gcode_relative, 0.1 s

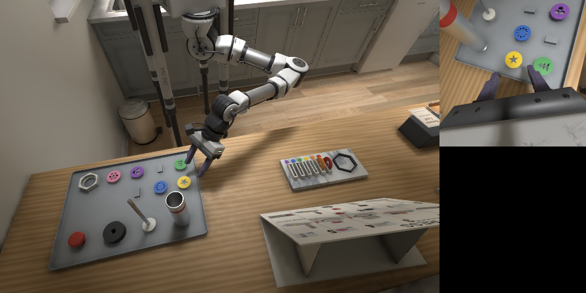R 599 -208 945, 16 -60 -79, -97 -24 -1, 60. Base. Camera 979 -298 1533, -56 27 -78, 45 89 -1

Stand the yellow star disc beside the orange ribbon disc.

G91 G1 X-1.0 Y-2.5 Z-1.0 A-0.3 B0.0 C-0.2 S60.4
